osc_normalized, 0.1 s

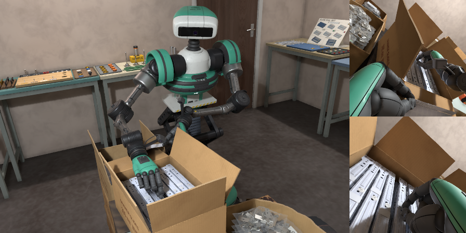R 664 -490 877, 46 -1 -89, 89 -2 46, 0, tips 18 54 119, 20 69 127, 7 43 73, -9 40 66, -21 39 60. L 446 -360 923, 15 -97 -21, -98 -18 11, 0, tips 15 -43 124, 17 -52 126, 7 -45 63, -10 -43 56, -22 -42 51. Base. Camera 1391 -743 1483, -83 38 -40, 44 90 -5

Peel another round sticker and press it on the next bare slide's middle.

[0.000, 0.000, 0.000, 0.000, 0.000, 0.000, 1.00, -0.001, -0.008, 0.001, -0.002, 0.007, 0.000, 0.000, 0.000, 0.000, 0.000, 0.000, 0.000, 0.000, 0.000, 0.000, 0.000, 0.000, 0.000, 0.000, 0.000, 0.000, 1.00, 0.000, 0.000, 0.000, 0.000, 0.000, 0.000, 0.000, 0.000, 0.000, 0.000, 0.000, 0.000, 0.000, 0.000, 0.000, 0.000, 0.000, 0.000]
